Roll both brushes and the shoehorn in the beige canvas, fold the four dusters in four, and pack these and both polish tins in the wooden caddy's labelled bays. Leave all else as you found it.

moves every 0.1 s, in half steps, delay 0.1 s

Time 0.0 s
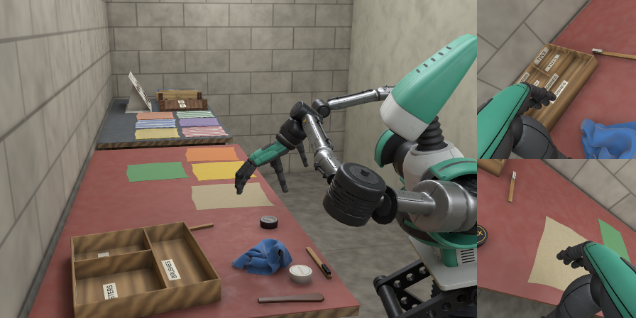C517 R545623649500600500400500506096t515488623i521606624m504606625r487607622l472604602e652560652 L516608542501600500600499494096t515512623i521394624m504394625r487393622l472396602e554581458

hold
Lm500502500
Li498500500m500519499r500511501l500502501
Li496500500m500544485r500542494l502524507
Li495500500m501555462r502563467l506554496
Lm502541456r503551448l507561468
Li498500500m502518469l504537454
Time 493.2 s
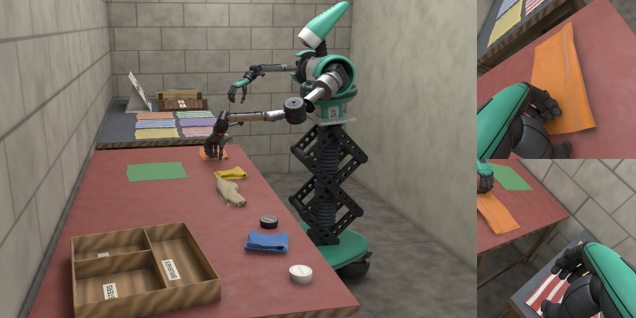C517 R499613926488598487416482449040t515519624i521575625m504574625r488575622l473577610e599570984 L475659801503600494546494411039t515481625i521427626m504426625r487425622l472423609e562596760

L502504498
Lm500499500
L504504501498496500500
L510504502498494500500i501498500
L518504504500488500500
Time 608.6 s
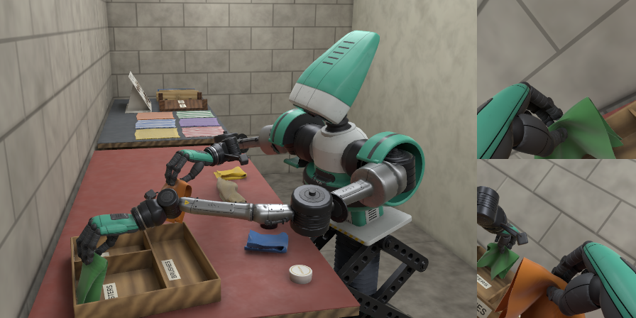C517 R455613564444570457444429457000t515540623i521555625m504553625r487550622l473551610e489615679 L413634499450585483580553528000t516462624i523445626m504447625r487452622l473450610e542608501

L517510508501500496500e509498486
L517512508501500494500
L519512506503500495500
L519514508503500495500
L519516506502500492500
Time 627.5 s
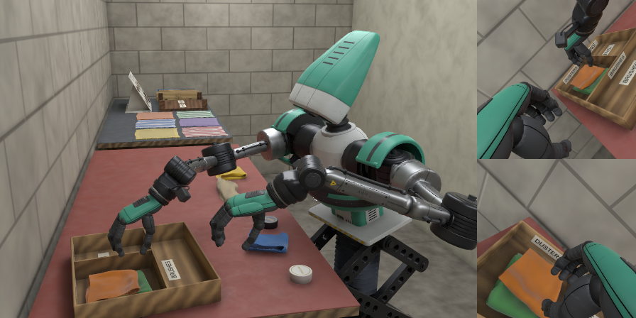C517 R435636509488599495408487462039t514520624i521574625m504574625r487575622l472576610e484606604 L497613474475597505596525486038t515480624i521426625m504426626r488425621l472423610e612599470

R493484535500496498500 L501504494498496498500
R489484543500496498500 L502506492498496498500
R488482547501496496500 L500506492501496496500
R488482549503496496500 L500508490501494496500
R488484551503496496500e483494545 L500508490499494496500
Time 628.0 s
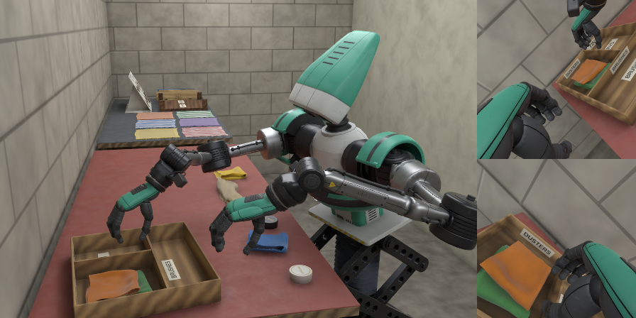C517 R432631521490599495410489458040t514520624i521574625m504574625r487575622l472577610e479606614 L497615472478597504597523490039t515480624i521426625m504426626r488425621l472423610e611599470

R488486551501496496500 L500510488499492496500
R488490551500496498500 L501510486501492494500
R486494548500496498500 L501512486501492494500
R486496546503496496500 L499512485499492494500
R486498548503496496500 L501512486499492494500
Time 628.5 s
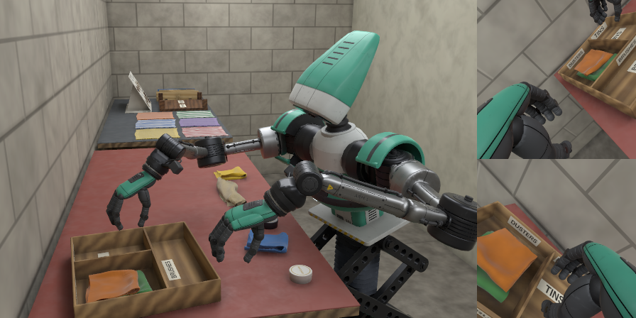C517 R429629534493600496411492455040t514520624i521574625m504574625r487575622l472577610e476607627 L497619468483598502598517497039t515480624i521426625m504426626r488425621l472423610e610600470

R485500552503496496500 L501512484499492494500
R485502556503496496500 L501514484501492494500
R484502558501496496500e498500551 L499514484501490494500
R483502562501496496500e499498555 L499514484499490494500
R483502566503496496500 L501512484499492494500
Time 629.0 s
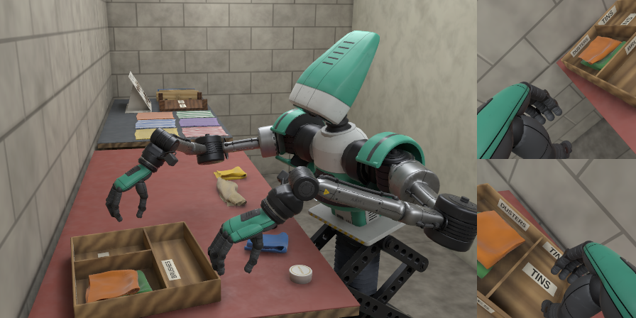C517 R425629550496600497413495451040t514520624i521574625m504574625r487575622l472577610e475607640 L497622464488599501599512506039t515480624i521426625m504426626r488425621l472423610e608600469

R483504566503496496500 L501514484499492494500
R481502565503496496500 L499514484499490494500
R480502567503496496500 L499514484499490494500
R482504568503496496500 L501512484501492494500
R483504566 L501512486501492494500
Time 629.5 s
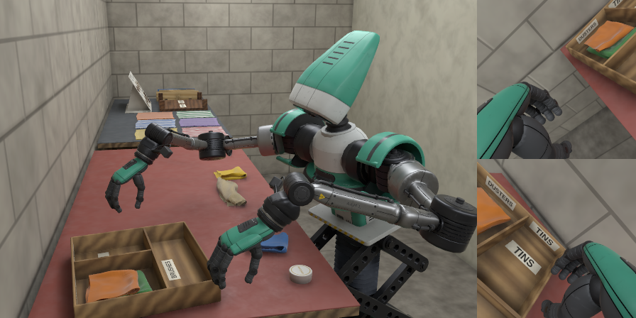C517 R420631568499600499415499448040t514520624i521574625m504574625r487575622l472577610e477608654 L497626459494600501599506514039t515480624i521426625m504426626r488425621l472423610e606601469

R481502563500496498500 L501512486499492494500
R481504563501496496500 L501512486499492496500
R484504560503496496500 L501512486501492496500e494494499
R484504558e511490537 L500512488501492494500
R485504552502498498500 L500508488499494496500
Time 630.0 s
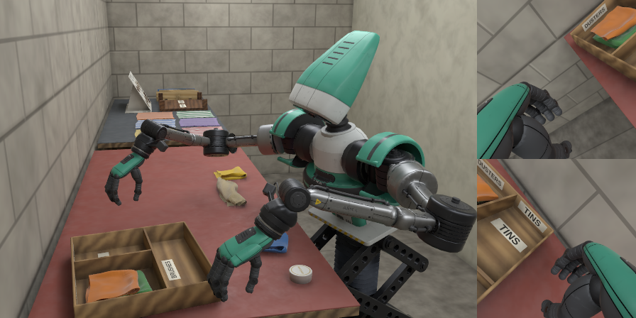C517 R415632585501600501416502445040t514520624i521574625m504574625r487575622l472577610e480608666 L498630455500600501598500521039t515480624i521426625m504426626r488425621l472423610e604600469

R486502548500498498500 L500508490499494496500
R489502545500498498500 L500508490
R490502539 L500506492500496498500
R491502533500498498500 L501504494500496498500
R493502525 L501504494500496498500
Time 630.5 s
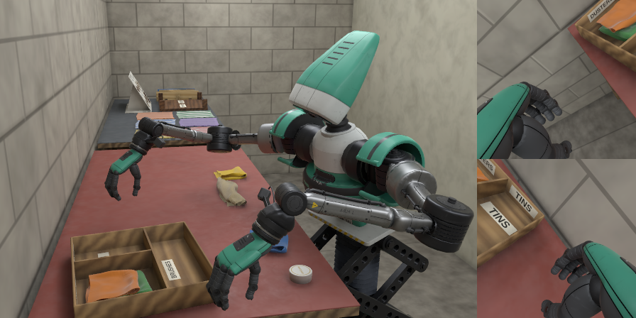C517 R412633596503600501417503444040t514520624i521574625m504574625r487575622l472577610e483607672 L498632453502600501597497526039t515480624i521426625m504426626r488425621l472423610e603600469

R494500517 L501502496500498498500
R496500511 L500502498
hold
hold
L500498500
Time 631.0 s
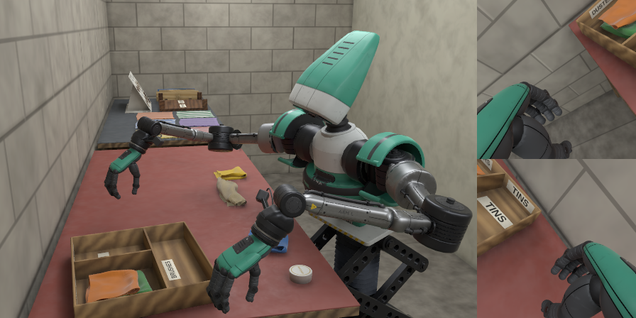C517 R411633599503600501418503444040t514520624i521574625m504574625r487575622l472577610e484607673 L498633452503600501596497526039t515480624i521426625m504426626r488425621l472423610e602601469

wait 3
B498499499
B493497497
B485493493
B476489489
B467486485
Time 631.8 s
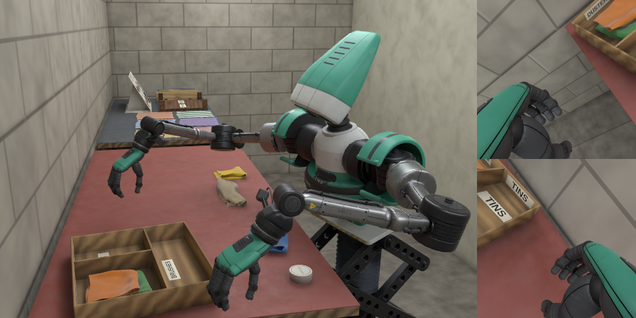C517 R415633607503600502416504445040t514520624i521574625m504574625r487575622l472577610e489607681 L498633459504600501597496524039t515480624i521426625m504426626r488425621l472423610e603601474

B460484481
B455481478
B450479476
B445477474
B441475472
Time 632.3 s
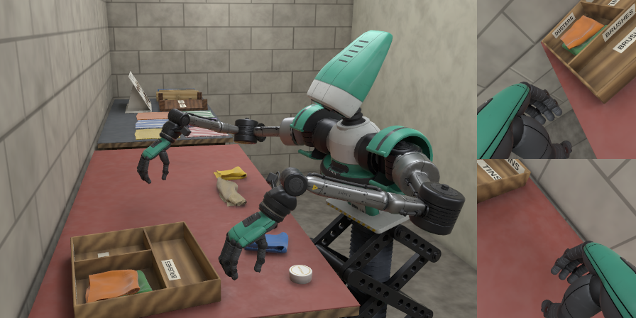C517 R433633644504600501412504453040t514520624i521574625m504574625r487575622l472577610e514607711 L504633489504600501599496516039t515480624i521426625m504426626r488425621l472423610e610601495

B438474471
B436474470
B436474469
B437474470
B439474471
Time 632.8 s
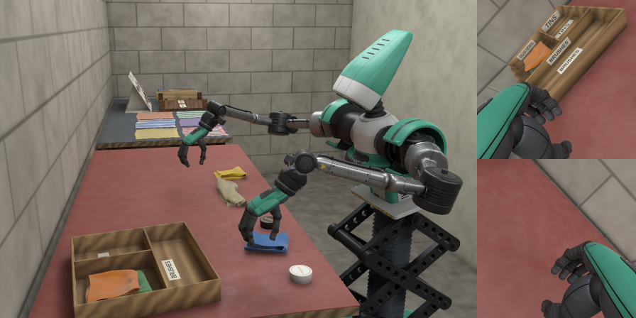C517 R464633691503600500407503463040t514520624i521574625m504574625r487575622l472577610e551607748 L516632529503600500600497505039t515480624i521426625m504426626r488425621l472423610e622601523

B442475472
B445477474
B450479477
B456482479
B463484482
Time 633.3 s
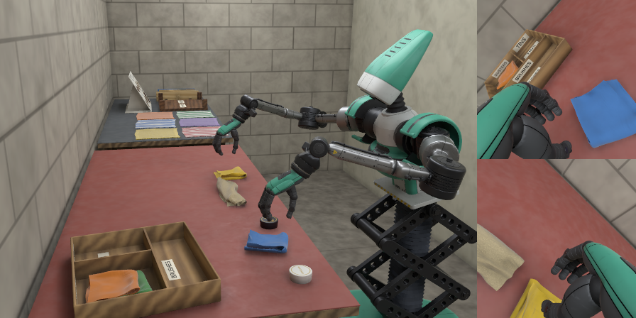C517 R493633728503600500404503472040t514520624i521574625m504574625r487575622l472577610e585607775 L530632561503600500600497495039t515480624i521426625m504426626r488425621l472423610e634601545

B470487486
B478490490
B486494493
hold
hold
